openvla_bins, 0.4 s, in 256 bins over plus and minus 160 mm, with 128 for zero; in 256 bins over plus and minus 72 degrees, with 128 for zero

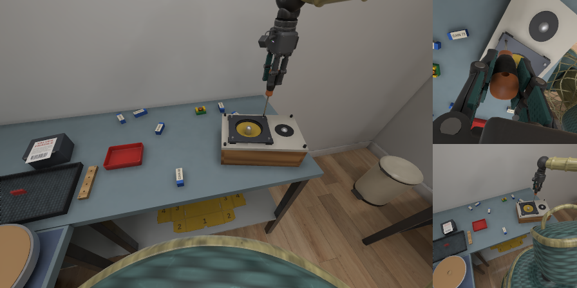R 202 -238 613, 0 70 71, 21 70 -69, 30. Base. Head 3 46. Camera 569, 0 -70 -72

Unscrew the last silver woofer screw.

128 129 130 128 122 121 48 128 128 128 128 128
